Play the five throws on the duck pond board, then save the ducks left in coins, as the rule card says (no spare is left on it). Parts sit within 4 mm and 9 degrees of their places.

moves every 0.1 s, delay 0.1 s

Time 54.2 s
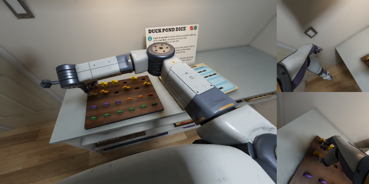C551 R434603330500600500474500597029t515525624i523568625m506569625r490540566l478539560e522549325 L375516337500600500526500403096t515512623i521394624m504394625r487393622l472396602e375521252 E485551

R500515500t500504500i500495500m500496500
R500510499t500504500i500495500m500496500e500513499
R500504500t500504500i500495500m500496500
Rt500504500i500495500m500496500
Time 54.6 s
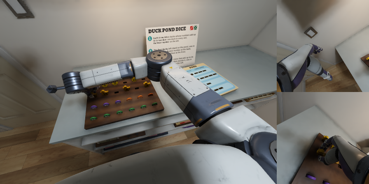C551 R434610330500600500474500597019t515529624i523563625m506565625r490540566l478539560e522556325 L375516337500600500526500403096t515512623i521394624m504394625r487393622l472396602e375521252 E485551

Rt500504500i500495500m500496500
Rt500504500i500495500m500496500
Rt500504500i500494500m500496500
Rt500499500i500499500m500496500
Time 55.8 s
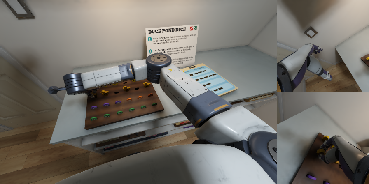C551 R434611330500600500474500597008t515535624i524557626m507559625r490540562l479540557e522558325 L375517337500600500526500403096t515512623i521394624m504394625r487393622l472396602e375522251 E485551

R500480500r500500497l501501498
R503471501
R515466503500499500500r499501497l500500498
R530466505l500500498e529481511 Le501500500
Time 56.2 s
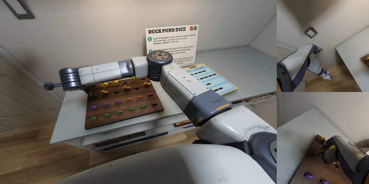C551 R434603330500600500474500597008t515534625i524556626m507559625r491540559l479540554e523554325 L375517337500600500526500403096t515512623i521394624m504394625r487393622l472396602e375522251 E485551

R544476507e541484513
R552487508500499500500
R556496509t502509497r500501499l500501499
R557499510499499500500
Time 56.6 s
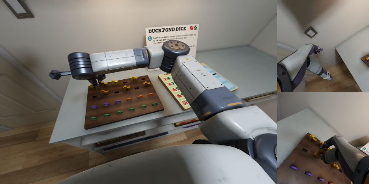C551 R450592333500600501473499596008t515534625i524556626m507559625r490541557l479540552e538548330 L375516337500600500526500403096t515512623i521394624m504394625r487393622l472396602e375521251 E485551

R557501509499499499500e558502503
R558500509499498499500r500502499l500501499e562501499
R557500509e562501494
R557501509500499500500e560501489
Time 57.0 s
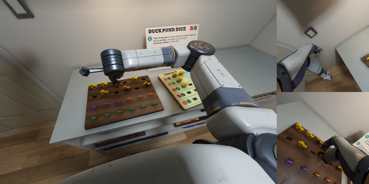C551 R473593337500600500471500596008t515534624i524556626m507558625r490542556l478542551e563550332 L376517337500600500526500403096t515512623i521394624m504394625r487393622l472396602e375521251 E485551

R556501509e560506485
R556500509500499499500e560508480
R557500509e559506475
R558500510500499499500e561502469
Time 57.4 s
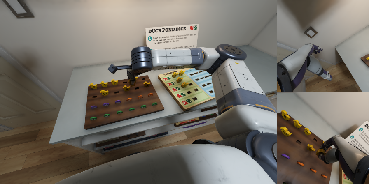C551 R496592341500600500470500595008t516534624i524556626m507558625r490543556l478542551e587551326 L375516337500600500526500403096t515512623i521394624m504394625r487393622l472396602e375521251 E485551

R557500510500499500500e558500464
R557500509499499500500
R557500509499499500500
R556500509
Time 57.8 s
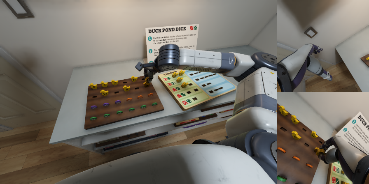C551 R520592345500600500468500595008t516534624i524556626m507558625r490543556l478542551e611552312 L375516337500600500526500403096t515512623i521394624m504394625r487393622l472396602e375521251 E485551

R557500509500499500500
R557500509500499500500
R558500509500499500500
R557500509500499500500
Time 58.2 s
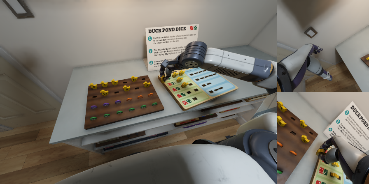C551 R543592349500600499467500594008t516534624i524556626m507558625r490543556l478542551e628552293 L375516337500600500526500403096t515512623i521394624m504394625r487393622l472396602e375521251 E485551

R557500509500499500500
R556500509500499499500
R557500509500499499500
R556502508500499500500
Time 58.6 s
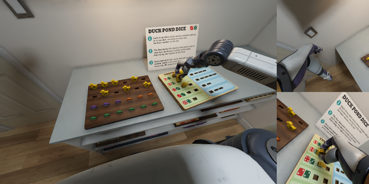C551 R566592352500600499465501594008t516534624i524556626m507558625r490543556l478542551e637550274 L375516337500600500526500403096t515512623i521394624m504394625r487393622l472396602e375521251 E485551

R552509508500499500500
R544517507501499500500
R528523504
R514525502
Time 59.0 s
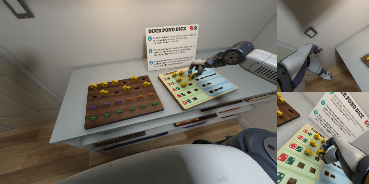C551 R587596356500600500464500593008t516534624i524556626m507558625r490543556l478542551e640549263 L375516337500600500526500403096t515512623i521394624m504394625r487393622l472396602e375521251 E485551

R504519501
R501510501
R500504500
hold
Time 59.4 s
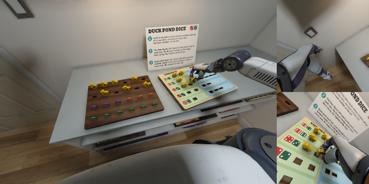C551 R591603356500600500464500593008t516534624i524556626m507558625r490543556l478542551e640548262 L375516337500600500526500403096t515512623i521394624m504394625r487393622l472396602e375521251 E485551

hold
hold
R499501500500501500500
R499503500500505500500
R500505500500507500500
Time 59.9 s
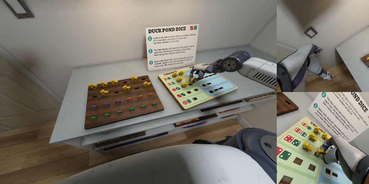C551 R591604356500600500464500593008t516534624i524556626m507558625r490543556l478542551e640548262 L375516337500600500526500403096t515512623i521394624m504394625r487393622l472396602e375521251 E485551

R500506500500505500500t503509498
R500506500
R500506499
R500506499
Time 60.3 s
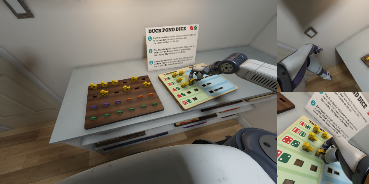C551 R591606356500600500470500595008t516534625i524556626m507558625r490543556l478542551e640548262 L375516337500600500526500403096t515512623i521394624m504394625r487393622l472396602e375521251 E485551

R500507500
R500507500
hold
R500502500
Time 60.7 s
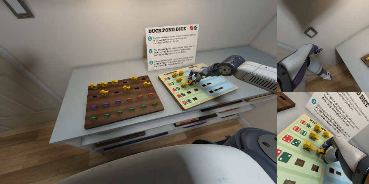C551 R591609356500600500470500595008t516534625i524556626m507558625r490543556l478542551e640548263 L375516337500600500526500403096t515512623i521394624m504394625r487393622l472396602e375521251 E485551

hold
hold
Rt501509497m499498499
R500501500t501504499i499497499m500499500
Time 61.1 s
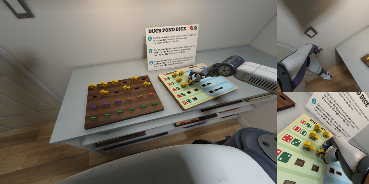C551 R591609356500600500470500595008t516534625i524556626m507558625r490543556l478542551e640548263 L375516337500600500526500403096t515512623i521394624m504394625r487393622l472396602e375521251 E485551

R500500500t500499500i500501500m501500500e501504500
Rt500497500i500503500m501502500
R500498500t500496500i500504500m500504500
R500493500t500489500i500510499m500512500r500498502l500499502
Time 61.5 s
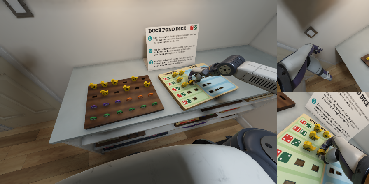C551 R591608356500600500470500595012t516532625i524558626m507559625r490543556l478542551e640549263 L375516337500600500526500403096t515512623i521394624m504394625r487393622l472396602e375521251 E485551

R500485500t500489500i500514500m499512501r500499504l500499503
R496476500t499492500i500511500m500509500r500498507l501498506
R489471500r500499506l500499503
R472475500m500501500r500500504
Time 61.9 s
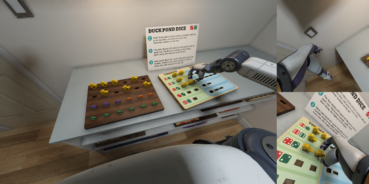C551 R590601356500600500470500596035t515522625i524572626m507572625r490541561l478540555e640549262 L375516337500600500526500403096t515512623i521394624m504394625r487393622l472396602e375520252 E485551

R455484499r500500502l501499503
R444492500r500500502
R442497500500501500500l501499503
R442500499r500500502l500500502e485503544
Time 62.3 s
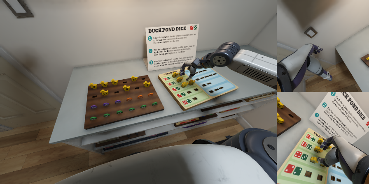C551 R572595356500600500470500596036t515521625i524572626m507572625r490541564l479539558e638550271 L375516337500600500526500403096t515512623i521394624m504394625r487393622l472396602e375521252 E485551

R443500499r500499501e481501546
R442500499e477501547
R442501499e472503548
R443500499
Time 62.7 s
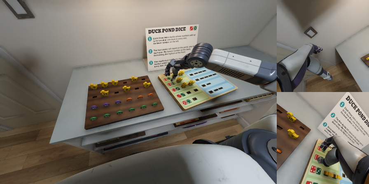C551 R548596355500600500471500596036t515521625i524572626m507572625r490540566l479539560e630552289 L375516337500600500526500403096t515512623i521394624m504394625r487393622l472396602e375521251 E485551

R444500499
R442500499500501500500
R442500499
R442500499e451499540
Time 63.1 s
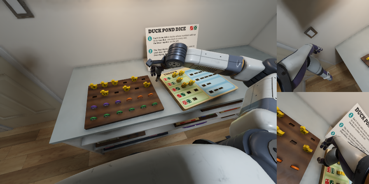C551 R525596355500600500472500596036t515521625i524572626m507572625r490540566l479539560e616553308 L375516337500600500526500403096t515512623i521394624m504394625r487393622l472396602e375521251 E485551

R443500499
R443500499
R443500499
R443500499e444498523
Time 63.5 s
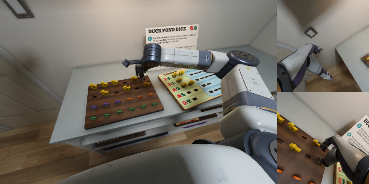C551 R502596354500600500472500596036t515521625i524572626m507572625r490540566l479539560e595554323 L375516337500600500526500403096t515512623i521394624m504394625r487393622l472396602e375521251 E485551

R443500499
R443500499500501501500
R443500499
R442500499e442497507
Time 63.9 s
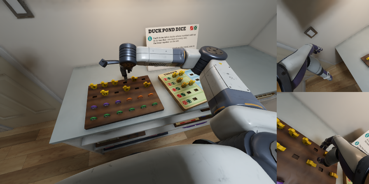C551 R479596354500600499473501596036t515521625i524572626m507572625r490540566l479539560e572553330 L375516337500600500526500403096t515512623i521394624m504394625r487393622l472396602e375521251 E485551

R444500499 Le500500500
R447501499
R450502499
R460507499
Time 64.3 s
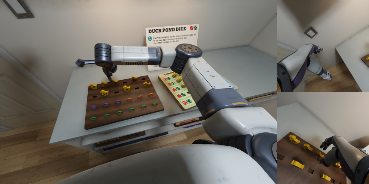C551 R456596353500600499473501596036t515521625i524572626m507572625r490540566l479539560e549552332 L375516337500600500526500403096t515512623i521394624m504394625r487393622l472396602e375521251 E485551

R471508499500501500500
R485508500
R494506500
hold
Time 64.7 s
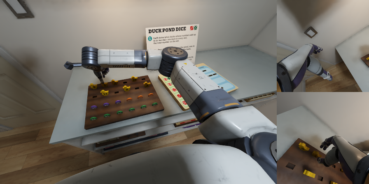C551 R446599353500600499474501597036t515521625i524572626m507572625r490540566l479539560e536554330 L375516337500600500526500403096t515512623i521394624m504394625r487393622l472396602e375521251 E485551

R500501500
hold
hold
R500509500t500506500i500493500m500495500
R500518500
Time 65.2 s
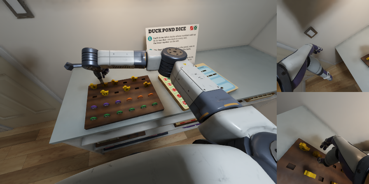C551 R445600353500600499474501597036t515521625i524572626m507572625r490540566l479539560e536554330 L375516337500600500526500403096t515512623i521394624m504394625r487393622l472396602e375521251 E485551

R500524500t500506500i500493500m500495500
R499522500t500506500i500493500m500494500
R500516500t500505500i500493500m500495500
R500510500t500505500i500493500m500494500
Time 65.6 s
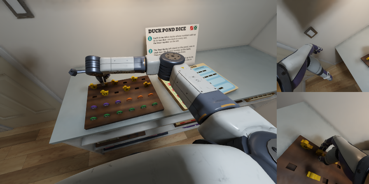C551 R445609353500600499474501597020t515529625i524563626m507565626r490540566l479539560e536559329 L375516337500600500526500403096t515512623i521394624m504394625r487393622l472396602e375521251 E485551

Rt500505500i499493500m500494500
R500501500t500505500i499493500m500494500
Rt500506500m500494500
Rt500502499m500499499
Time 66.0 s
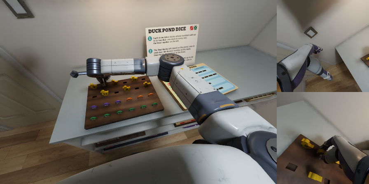C551 R445610353500600499474501597009t515533625i524556627m507559626r490540566l479539560e536560329 L375516337500600500526500403096t515512623i521394624m504394625r487393622l472396602e375521251 E485551

Rt501507498i499494498m500498499l500500499
Rt501511496i499493497m499496497r500500497l500500497
Rl501500497
Rr500500497
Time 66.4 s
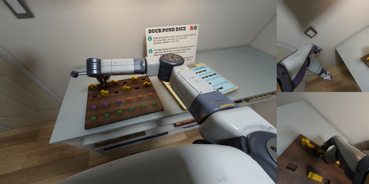C551 R445610353500600499474501597008t515534625i524556627m506558625r490540564l479539558e536560329 L375516337500600500526500403096t515512623i521394624m504394625r487393622l472396602e375521251 E485551

Rr500500497l501501498
Rr500500497l501500498
hold
R500499500i498493497r500500497l500500498
R500495500
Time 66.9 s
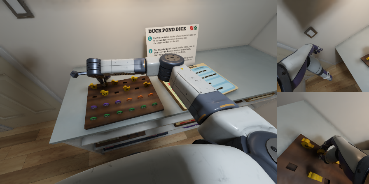C551 R445610353500600499474501597008t515534625i525556626m506558625r491540561l479540555e536560329 L375516337500600500526500403096t515512623i521394624m504394625r487393622l472396602e375521251 E485551

R500489500
R500479500m500497499r500501498l500501498
R503471500e503482502
R516465498
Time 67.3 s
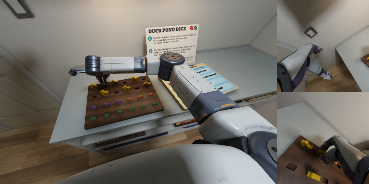C551 R445606353500600499474501597008t515534625i524555626m506558625r491540558l479540553e536558329 L375516337500600500526500403096t515512623i521394624m504394625r487393622l472396602e375521251 E485551

R531465497500499500500r499501499l500501499
R546476495500498500500
R554488495
R558497494r500502499e558497502
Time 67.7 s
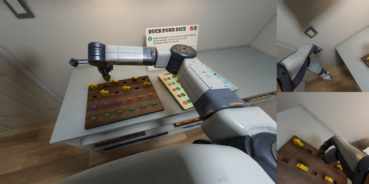C551 R456593352500600500473500596008t514534625i524555626m506558625r490541557l478541551e547552332 L375516337500600500526500403096t515512623i521394624m504394625r487393622l472396602e375521251 E485551

R558499493500499499500
R559500493500498499500
R558501493
R559501494499499500500
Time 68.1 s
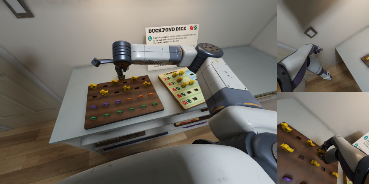C551 R480592349500600501471499596008t514534625i524555626m506558625r490543556l478542551e571551331 L375516337500600500526500403096t515512623i521394624m504394625r487393622l472396602e375521251 E485551

R559501494499499500500e560499479
R558500494499498500500
R558500493
R559500494500499499500
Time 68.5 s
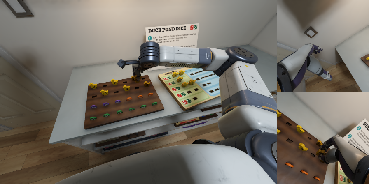C551 R504591347499600500469500595008t514534625i524555626m506558625r490543556l478542551e595551323 L375515337500600500526500403096t515512623i521394624m504394625r487393622l472396602e376520252 E485551

R558500495500499499500
R558500496e550496453
R559500496499498500500
R558500495
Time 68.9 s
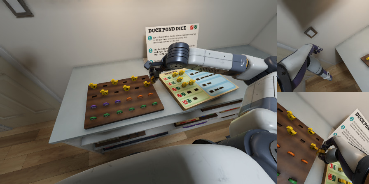C551 R528592345500600500468500595008t514534625i524555626m506558625r490543556l478542551e618552306 L375516337500600500526500403096t515512623i521394624m504394625r487393622l472396602e375520251 E485551

R559501495
R558500494500499500500
R558500493500498500500
R558500492
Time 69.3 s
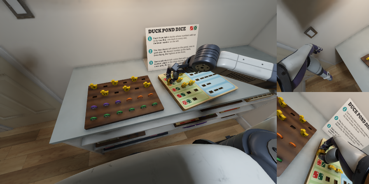C551 R551593343500600500466500594008t514534625i524555626m506558625r490543556l478542551e634551282 L375516337500600500526500403096t515512623i521394624m504394625r487393622l472396602e375521251 E485551

R556502491500499499500
R553509491500499499500e509497448
R545517493
R529522496500499500500t503510497m500496498
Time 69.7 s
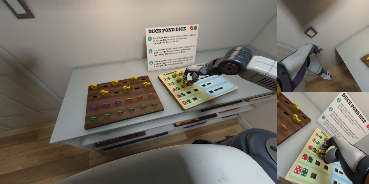C551 R574594340501600500464500593008t514534625i524555626m506558625r490543556l478542551e641549257 L375516337500600500526500403096t515512623i521394624m504394625r487393622l472396602e375521251 E485551

R515525498
R504519500
R501511500
R500504500
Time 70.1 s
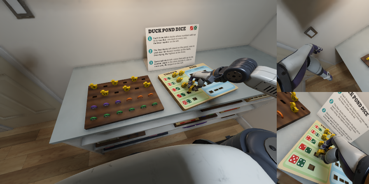C551 R583603338500600500463500593008t515534625i524555626m506558625r490543556l478542551e641548250 L375516337500600500526500403096t515512623i521394624m504394625r487393622l472396602e375521251 E485551

hold
hold
hold
R499501500500502500500
R499503500500506500500
